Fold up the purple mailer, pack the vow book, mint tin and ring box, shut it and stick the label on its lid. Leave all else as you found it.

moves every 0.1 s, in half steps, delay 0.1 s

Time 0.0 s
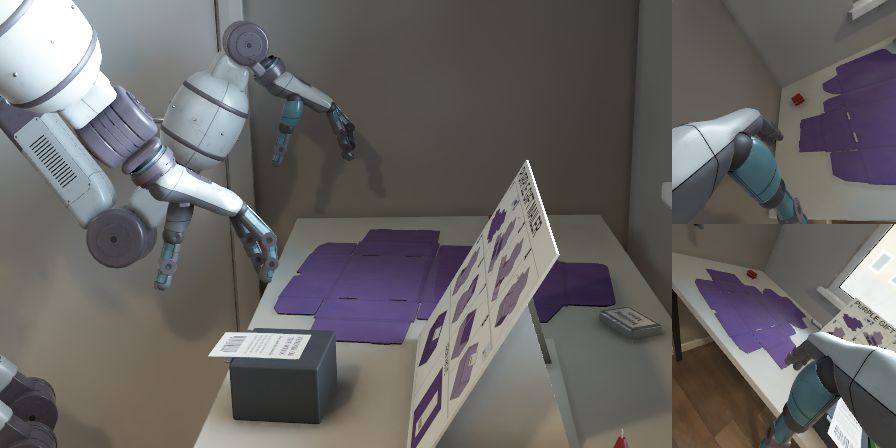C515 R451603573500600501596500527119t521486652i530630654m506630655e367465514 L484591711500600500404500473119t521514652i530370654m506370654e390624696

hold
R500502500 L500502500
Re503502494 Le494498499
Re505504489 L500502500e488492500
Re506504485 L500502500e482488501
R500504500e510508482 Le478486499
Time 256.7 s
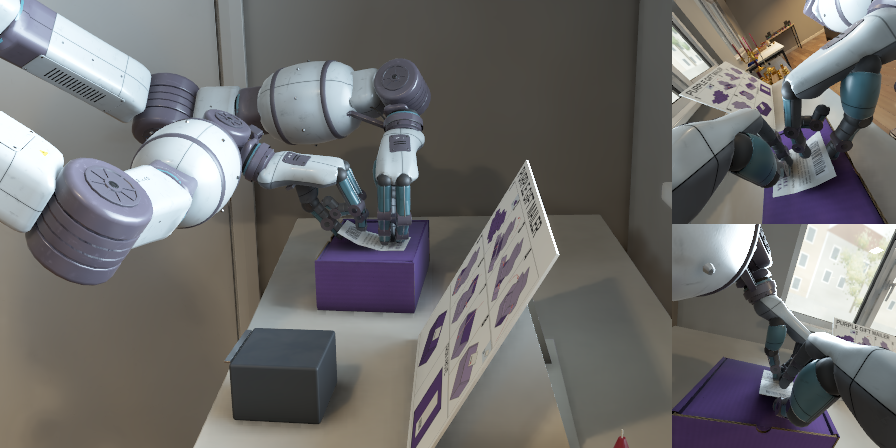C515 R500603629543589515585465462009t521536653i524575655m509555590e425569520 L517607627494600496498504600000t521445652i531434654m506439653e419564686

R500500500515494532500
R496498501514496528500t500498501m500501502
R486500502513498522500t500498501m500500501
R484502500510498515500t500503501e496506486
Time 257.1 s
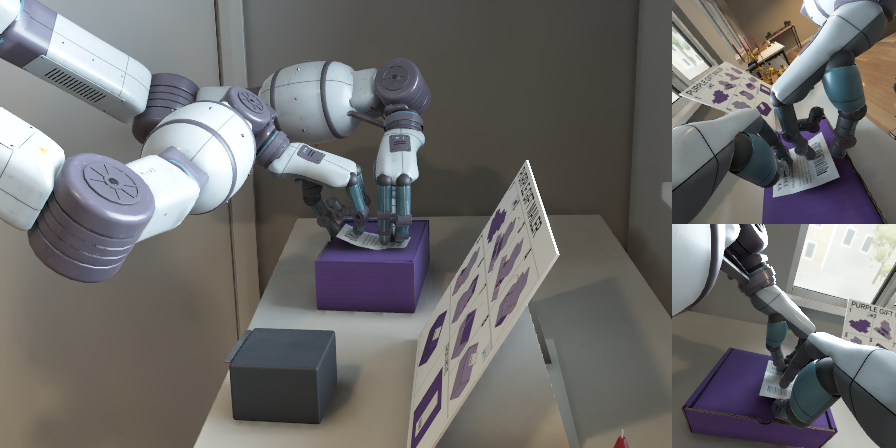C515 R499603630523594526592488462011t522534653i524575655m509555592e427567516 L517607627494600496498504600000t521444652i531434654m506439653e419564686

R482502503510498511500t500505500
R480500503509500507500t500505500
R466498505508500497500t500504500
R454490502504500487500
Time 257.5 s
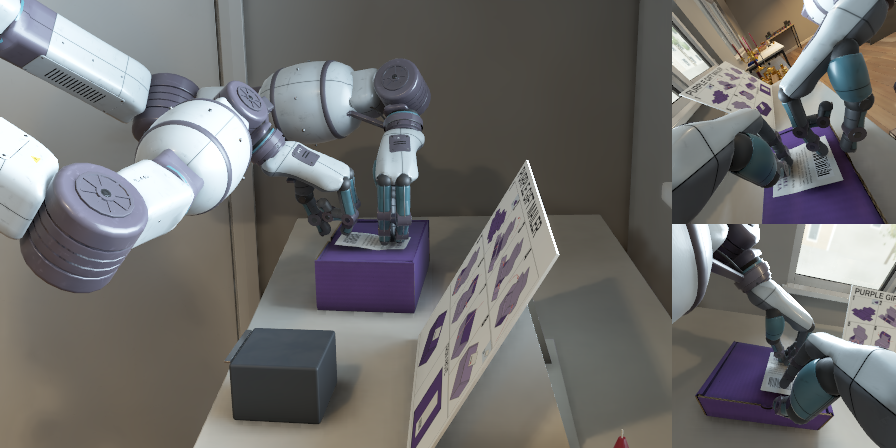C515 R493603630517593533592496462006t522539653i524575655m509554593e425569514 L517607627494600496498504600000t521444652i531434654m506439653e419564687

R447472481502500488500e489510465
R446450461501500492500e497498450
R450436444499500496500e500492445
R452436444e499490450
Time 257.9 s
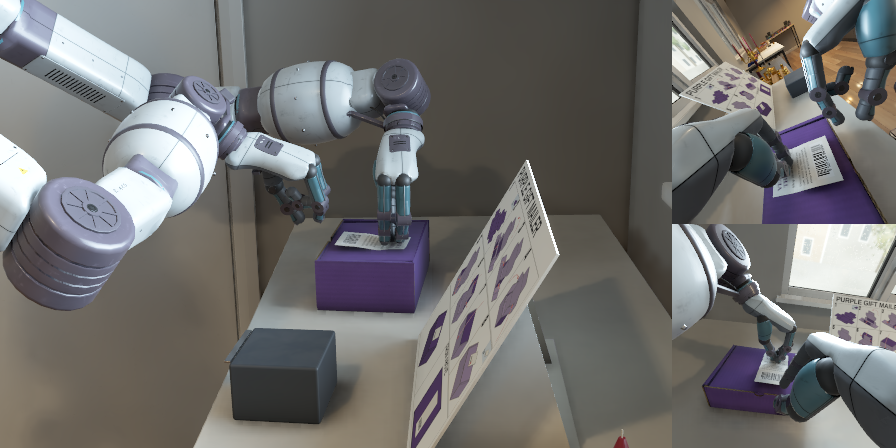C515 R481595625525591535592490462004t522540653i524575655m509554593e423571506 L517607627494600496498504600000t521444652i531434654m506439653e419564686

R465450454e501490462
R478468471e501492476
R490486487e501496490
Re502496498
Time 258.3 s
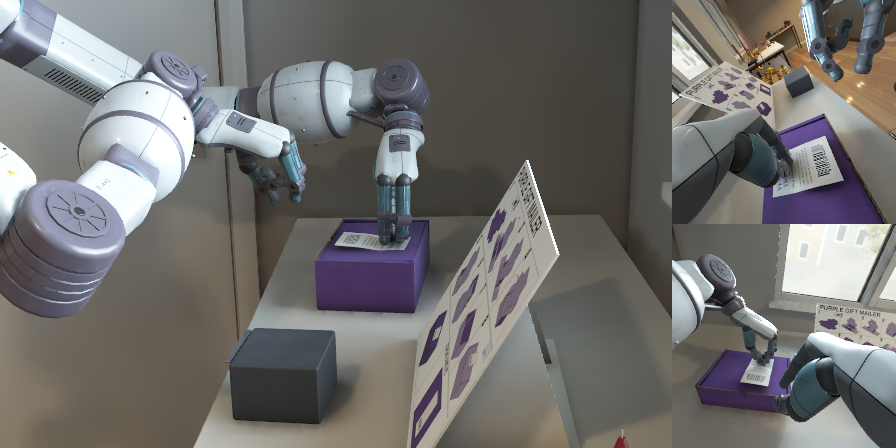C515 R474585616525591535592489462004t522541653i524575655m509554593e422570497 L517607627494600496498504600000t521444652i531434654m506439653e419564687

hold
R504502499
hold
hold
R504502501
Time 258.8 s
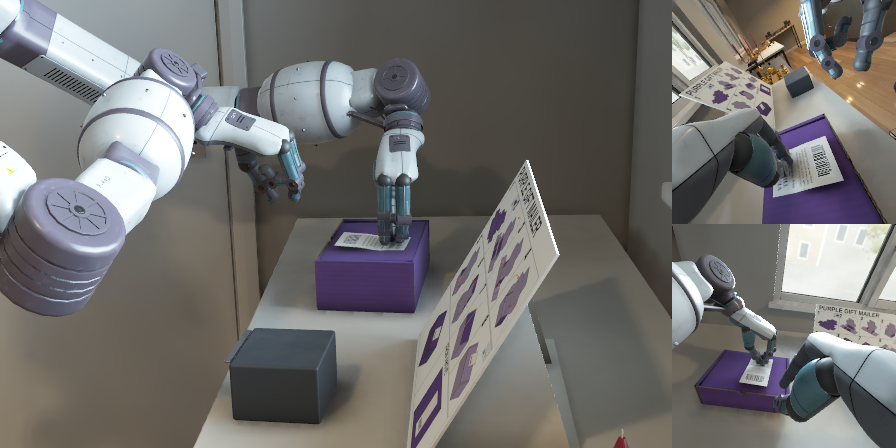C515 R474585616524591534592490462004t522541653i524575655m509554593e423569497 L517607627494600496498504600000t521444652i531434654m506439653e419564686

R506502501
R506502501
hold
hold
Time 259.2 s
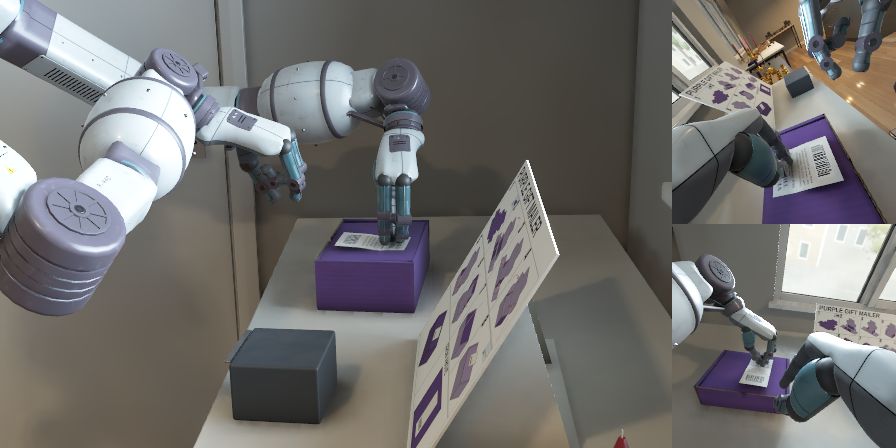C515 R475585616524591534592490462004t522541653i524575655m509554593e423569497 L517607627494600496498504600000t521444652i531434654m506439653e419564686

L498518498
L496514499
L494512501
L490510501
L486510502
L482508503
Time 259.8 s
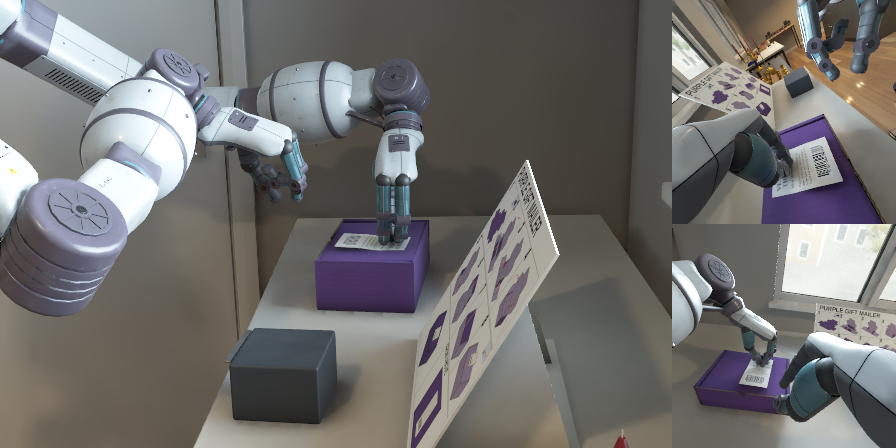C515 R475585616524591534592490462004t522541653i524575655m509554593e423569497 L516607627494600496498504600000t521444652i531434654m506439653e419564687

L478508503
L474508504
L471508506
L469508506
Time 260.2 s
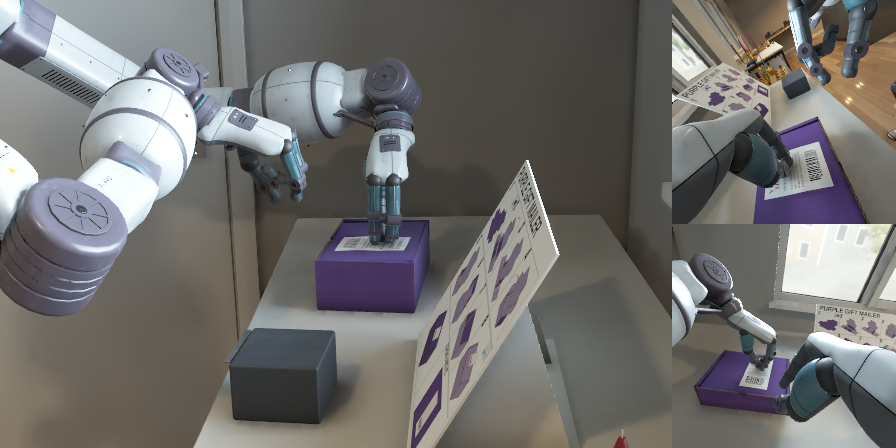C515 R475585616524591534592490462004t522541653i524575655m509554593e423569497 L512607628494600496498504600000t521444652i531434654m506438653e415565690

L466508505
L466508505
L467508507
L465508507
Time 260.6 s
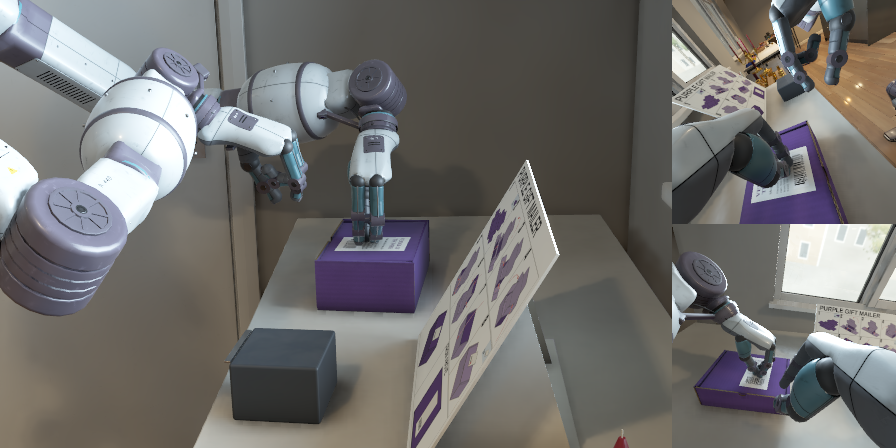C515 R475585616524591534592490462004t522541653i524575655m509554593e423569497 L506607629494600496498504600000t521444652i531434654m506439653e410566694

L465508507
L469508506
L472508504
L478508503
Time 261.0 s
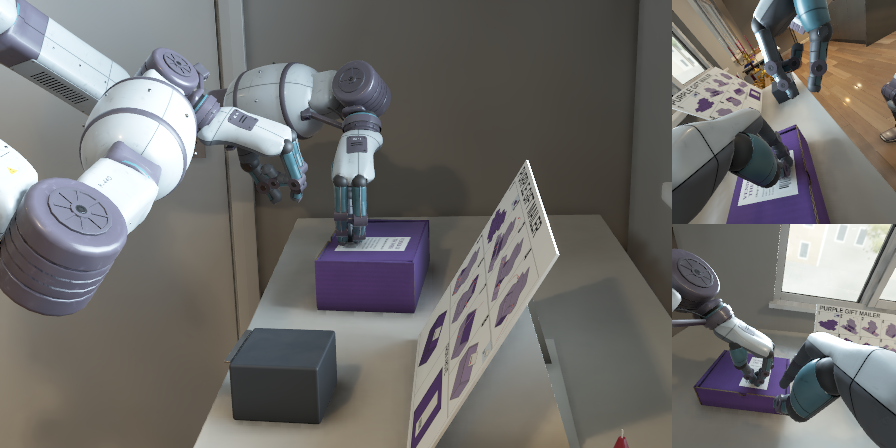C515 R475585616524591534592490462004t522541653i524575655m509554593e423569497 L499608630494600496498504600000t521444652i531434654m506439653e404566699

L484506502
hold
hold
hold
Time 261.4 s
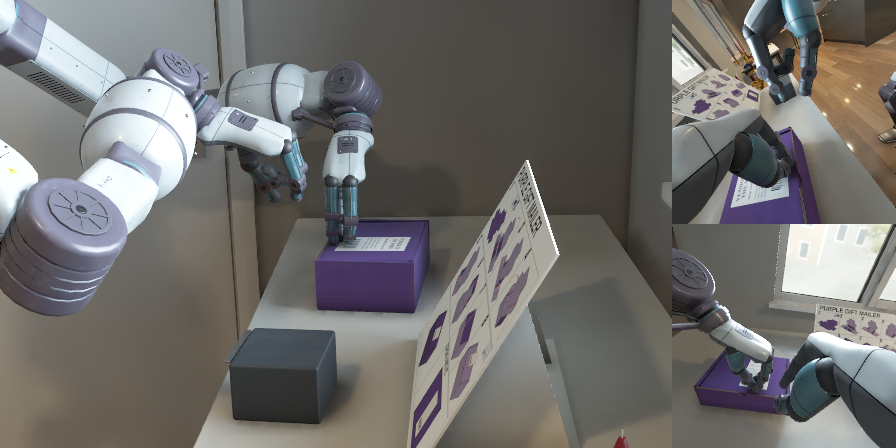C515 R475585616524591534592490462004t522541653i524575655m509554593e423569497 L496608631494600496498504600000t521444652i531434654m506439653e402566701

R496496488t499497500i499503500 L498488500t503486494i499510496m501501499
R490488475t499493500i499507500 L498466502500500502500t501507500i500493500m500485502
R486478460t500490500i499510500 L498446516t501528502i499473501m499470503
R483474448t500489500i499511500e493492452 L497438535t501533503i501469501m500466503
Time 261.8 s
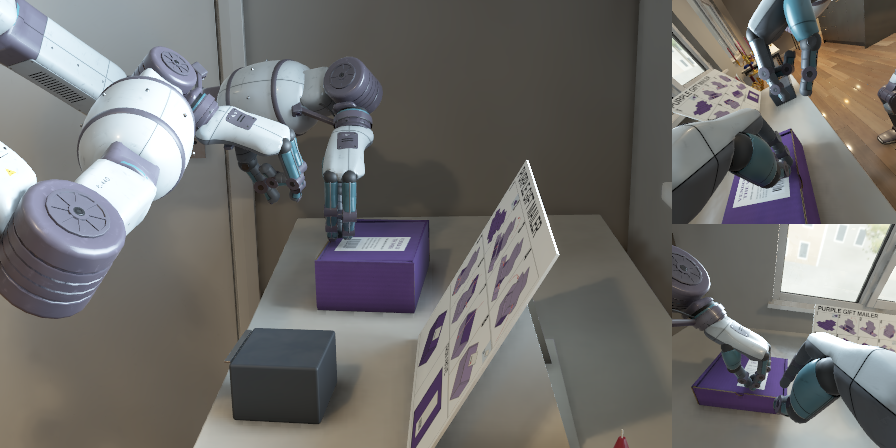C515 R474584614524591534592489462008t521538654i523578655m509554593e422569495 L496604631493600496498504600000t521445652i531432654m506435653e402565701

R480476446t500489500i498511500e493490450 L496434559t500531501i499476500m500479500
R483476452t500489500i499511500e494490454 L496428575m501489498
R487482465t500489500i499511500e493492467 L495428581
R491490477e495496478 L495432577
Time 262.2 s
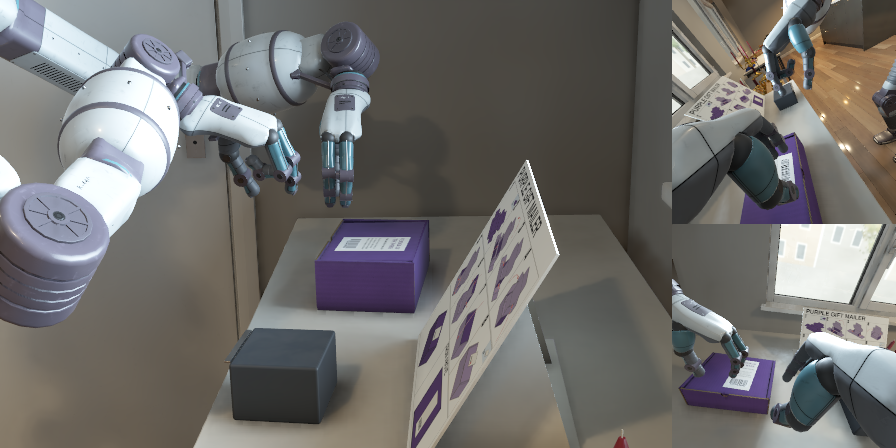C515 R470578602525591534592489462029t521524654i522592655m509554593e421568485 L495589643494600496498504600058t522480654i530402655m506403655e401558708

R496496488e499498490 L496448559
L499466538
L501484518
L501496506
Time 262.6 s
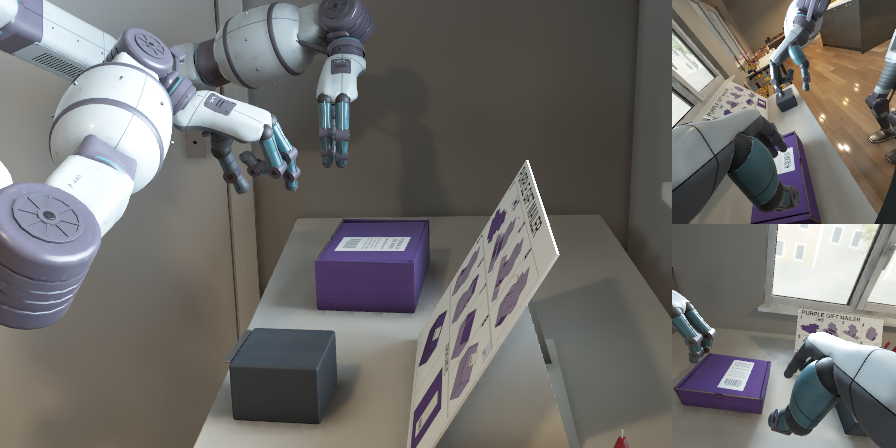C515 R469576599524591534592490462039t521517654i521599655m509554593e420567482 L494578656493600496498504600062t521483653i530401655m506400654e399550714

hold
hold
hold
hold
R498502500 L500502500
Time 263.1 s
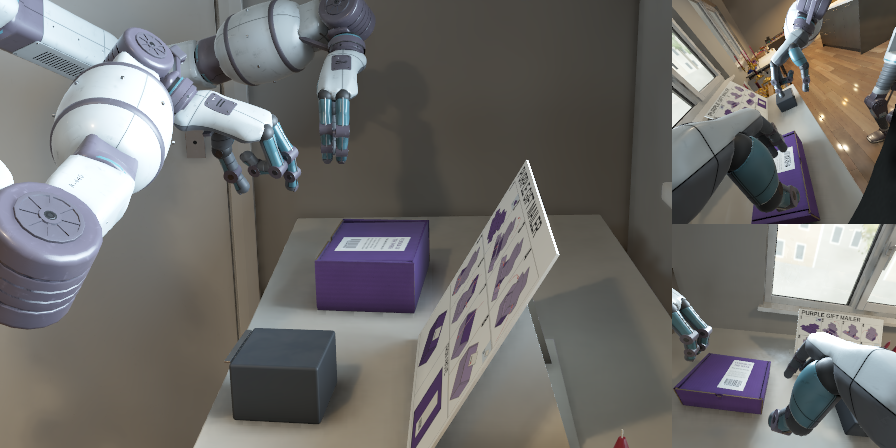C515 R469576599524591534592490462040t521517654i521599655m509554593e420567482 L494577656493600496498503600062t521483653i530401655m506400654e399550714

R496502501 L500504500
hold
hold
R500500500
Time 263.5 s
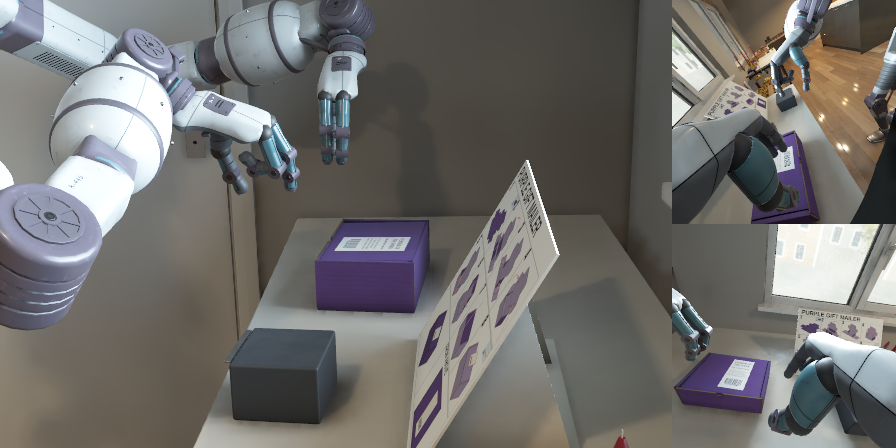C515 R469576599524591534592490462040t521517654i521599655m509554593e420567482 L494577656493600496498503600062t521483653i530401655m506400654e399550714

hold
hold
hold
hold
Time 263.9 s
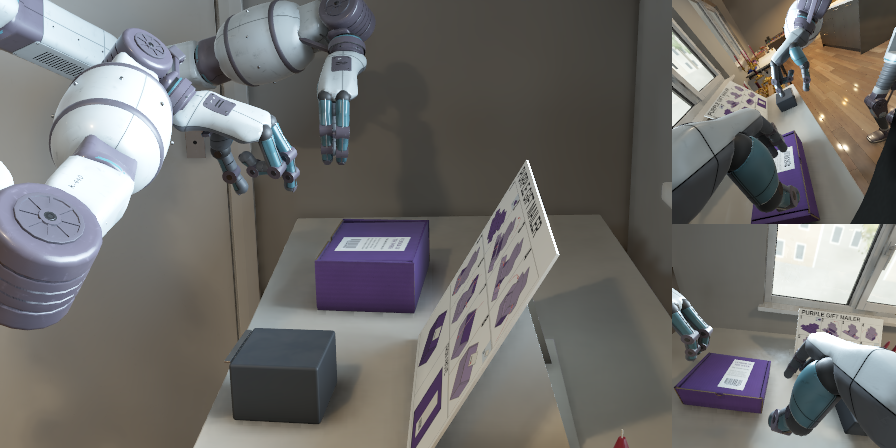C515 R469576599524591534592490462040t521517654i521599655m509554593e420567482 L494577656493600496498503600062t521483653i530401655m506400654e399550714

hold
hold
hold
hold
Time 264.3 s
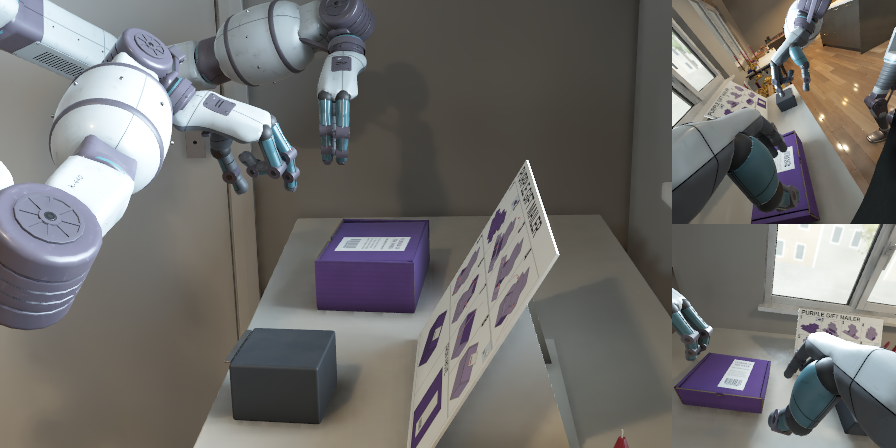C515 R469576599524591534592490462040t521517654i521599655m509554593e420567482 L494577656493600496498503600062t521483653i530401655m506400654e399550714

done
